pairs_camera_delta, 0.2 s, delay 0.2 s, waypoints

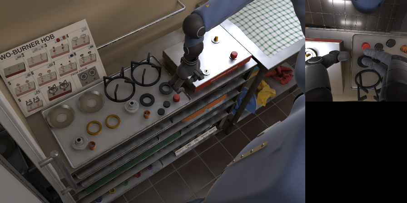R 147 -74 1398, -4 52 85, -83 46 -32, 34, tips 0 -29 159, 15 28 160, -15 27 161. Base. Camera 1229, 4 -53 -85

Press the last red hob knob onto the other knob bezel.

position x=-32 y=+37 z=+13 rotation rx=-0.1 ry=-0.4 rz=-0.1 grip=+1 thumb thumb_x=+0 thumb_y=+0 thumb_z=+0 index index_x=+0 index_y=-1 index_z=+0 middle middle_x=+0 middle_y=+0 middle_z=+0 | base forward=+0 left=+0 turn_left=+0.0
